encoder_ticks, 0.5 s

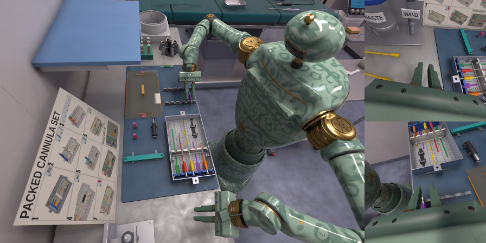R joints 82 84 -79 133 -84 54 -55, 391 -206 86, 16 70 -70, 98 -21 1, 20. L joints 99 73 -87 114 90 -56 -145, 576 299 124, 63 -30 -71, -44 -90 -1, 14. Torso joints 257. Base. Camera 698 327 727, -27 -51 -82, -93 36 9
2980,3004,1146,3564,1088,2665,1418,20,3169,2876,1056,3349,3066,1409,403,14,257,0,0,2048

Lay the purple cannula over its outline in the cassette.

3016,3195,1068,3510,1249,2763,1080,20,3168,2875,1055,3347,3065,1410,403,14,257,0,0,2048
